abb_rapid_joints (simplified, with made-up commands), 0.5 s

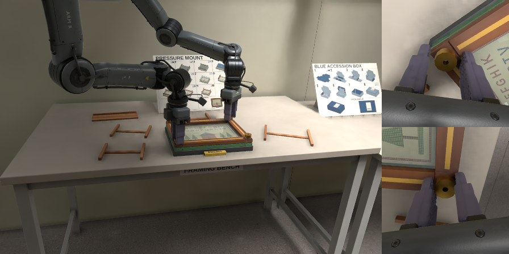R joints -6 -2 -46 90 64 -83 132, 294 -30 62, 1 0 -100, 50 -87 0, 27. L joints 29 20 -30 58 -69 -57 -126, 499 235 62, 0 0 -100, -51 -86 0, 40. Torso joints 638. Base. Camera 371 -981 485, -3 93 -37, 100 4 3
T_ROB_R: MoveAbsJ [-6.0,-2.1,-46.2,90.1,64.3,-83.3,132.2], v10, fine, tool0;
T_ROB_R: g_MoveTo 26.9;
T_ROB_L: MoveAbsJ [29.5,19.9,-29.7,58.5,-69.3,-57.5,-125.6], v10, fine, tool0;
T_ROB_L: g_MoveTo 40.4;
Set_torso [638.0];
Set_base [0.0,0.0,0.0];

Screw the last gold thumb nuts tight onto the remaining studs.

T_ROB_R: MoveAbsJ [-6.3,-6.3,-43.5,87.7,74.2,-80.8,141.4], v40, fine, tool0;
T_ROB_R: g_MoveTo 0.0;
T_ROB_L: MoveAbsJ [29.4,19.9,-29.7,58.6,-69.3,-57.5,-125.6], v10, fine, tool0;
Set_base [-0.1,0.0,0.0];
